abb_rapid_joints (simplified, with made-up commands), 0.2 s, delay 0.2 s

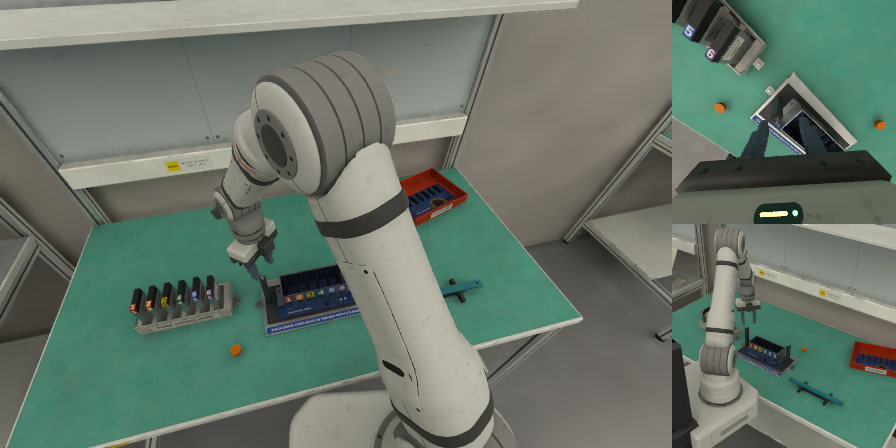R joints -38 30 110 -2 40 -21, 452 301 155, 0 -3 -100, 87 -49 2, 43. Torso joints 564. Base. Camera 3 146 775, 68 -4 -73, -5 -100 0
MoveAbsJ [-38.2,30.2,110.4,-2.2,40.5,-20.5], v10, fine, tool0;
g_MoveTo 43.0;
Set_torso [564.4];
Set_base [0.0,0.0,0.0];

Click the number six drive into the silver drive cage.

MoveAbsJ [-47.0,37.6,98.2,-2.5,45.9,22.2], v300, fine, tool0;
g_MoveTo 21.5;
Set_base [-0.2,0.0,0.0];
